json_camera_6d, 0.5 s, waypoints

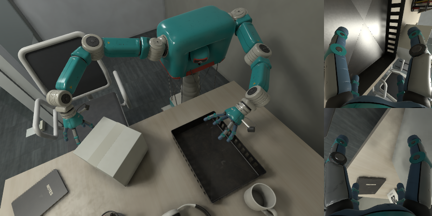R -390 131 773, 13 80 59, 28 54 -80, 126, tips 0 -73 123, 72 0 123, 0 72 123, -72 0 123. L 253 99 723, -65 68 34, -16 31 -94, 126, tips 0 73 123, 73 0 123, 0 -73 123, -73 0 123. Camera 753, -11 -61 -79
{"right": {"position": [-0.390, 0.131, 0.773], "rotation": [0.952, -0.265, 0.153, 0.278, 0.538, -0.796], "gripper": 0.126, "thumb": [0.000, -0.073, 0.123], "index": [0.072, 0.000, 0.123], "middle": [0.000, 0.072, 0.123], "ring": [-0.072, 0.000, 0.123]}, "left": {"position": [0.253, 0.099, 0.723], "rotation": [0.744, 0.662, 0.096, -0.156, 0.312, -0.937], "gripper": 0.126, "thumb": [0.000, 0.073, 0.123], "index": [0.073, 0.000, 0.123], "middle": [0.000, -0.073, 0.123], "ring": [-0.073, 0.000, 0.123]}}

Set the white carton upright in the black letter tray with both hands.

{"right": {"position": [-0.362, 0.165, 0.765], "rotation": [0.963, -0.234, 0.132, 0.244, 0.552, -0.797], "gripper": 0.126, "thumb": [0.000, -0.073, 0.123], "index": [0.072, 0.000, 0.123], "middle": [0.000, 0.072, 0.123], "ring": [-0.072, 0.000, 0.123]}, "left": {"position": [0.269, 0.105, 0.743], "rotation": [0.744, 0.661, 0.093, -0.158, 0.310, -0.938], "gripper": 0.126, "thumb": [0.000, 0.073, 0.123], "index": [0.073, 0.000, 0.123], "middle": [0.000, -0.073, 0.123], "ring": [-0.073, 0.000, 0.123]}}
